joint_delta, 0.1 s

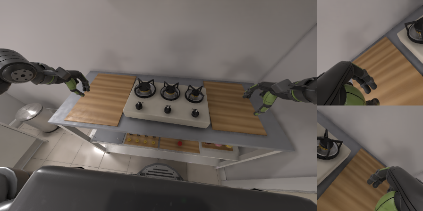R joints 81 90 -70 130 74 -70 42, 397 -347 201, 0 1 -100, 100 1 0, 73, tips 15 2 124, 24 90 126, 7 91 125, -10 40 66, -21 39 59. L joints 88 94 -78 126 75 -67 36, 398 384 195, 0 0 -100, -100 -1 0, 16, tips 15 -31 125, 23 -62 126, 6 -62 125, -10 -40 66, -21 -39 59. Torso joints 436. Base. Camera 94 7 546, 59 6 -80, 10 -99 0

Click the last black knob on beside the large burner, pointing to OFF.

R493530501478518522457500t500500500i500500500m500500500r500500500l500500499 L500500500500500500500499t500500500i500500500r500500500l500500500 B500500500
